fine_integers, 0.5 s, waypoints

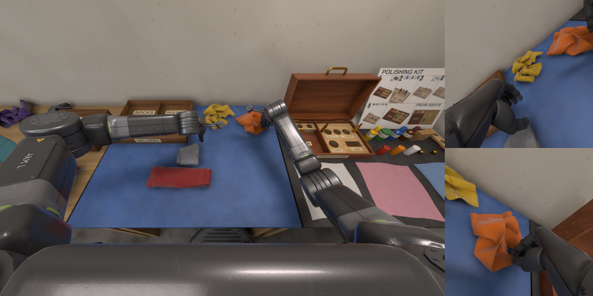R 623 -217 49, 3 -1 -100, 97 -25 3, 0, tips 16 38 126, 25 51 126, 3 53 127, -12 47 122, -28 49 110. L 515 93 95, 5 0 -100, -100 0 -5, 39, tips 15 -19 125, 21 -74 126, 4 -74 126, -13 -74 121, -27 -77 109. Base. Head 0 54. Camera 68 0 624, 58 0 -82, 0 -100 0
62319,-21725,4867,24583,19135,307,0,1595,3829,12562,2543,5064,12585,298,5265,12691,-1250,4708,12194,-2804,4851,10963,51469,9281,9451,-21974,21994,-510,3940,1491,-1949,12466,2109,-7365,12581,372,-7412,12566,-1267,-7419,12124,-2742,-7692,10937,0,0,0,1,9506

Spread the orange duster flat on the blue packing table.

61611,-21432,8027,23987,19015,955,0,1735,6412,11542,2021,3730,12003,415,4418,12231,-1246,4751,12186,-2795,4847,10963,51488,9276,9425,-21971,21984,-497,3908,1481,-1976,12462,2113,-7379,12588,373,-7406,12570,-1271,-7427,12123,-2733,-7693,10938,5,-3,2,3,9501
